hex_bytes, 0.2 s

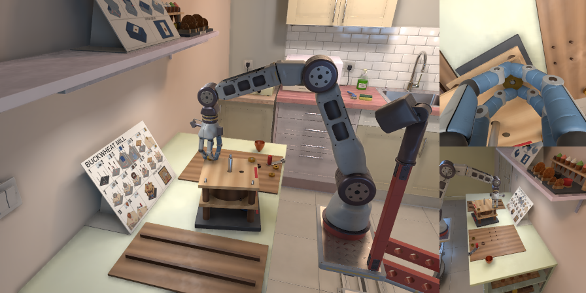R -30 551 1066, 1 100 -1, 51 0 86, 0, tips 20 -5 146, 18 2 144, -18 10 147, -18 1 143. Base. Camera 746, 1 43 90, 100 -1 0

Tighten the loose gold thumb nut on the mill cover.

8008008007EC7FF8EBFFF800800800800800800800800800800800800800800800
